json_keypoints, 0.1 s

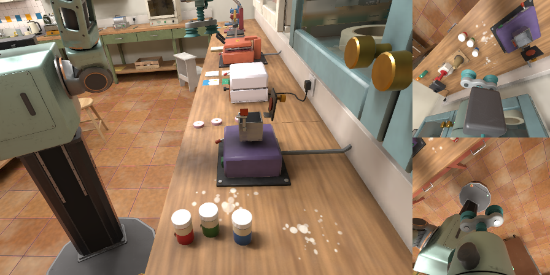R 382 68 452, 0 3 -100, 72 -70 -2, 40. L 412 483 442, 7 -4 -100, -20 98 -5, 40. Camera 909 287 533, -80 29 -53, 39 91 -9
{"right": {"points": [381.7, 64.6, 571.6, 360.3, 89.3, 452.3, 403.3, 47.5, 451.0]}, "left": {"points": [404.5, 487.3, 561.3, 406.4, 512.3, 440.2, 418.4, 453.6, 443.1]}}

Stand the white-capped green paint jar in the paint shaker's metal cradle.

{"right": {"points": [382.3, 64.0, 571.4, 360.8, 88.8, 452.1, 403.8, 47.0, 450.8]}, "left": {"points": [416.2, 474.2, 538.6, 419.7, 500.3, 417.7, 440.6, 444.2, 421.1]}}
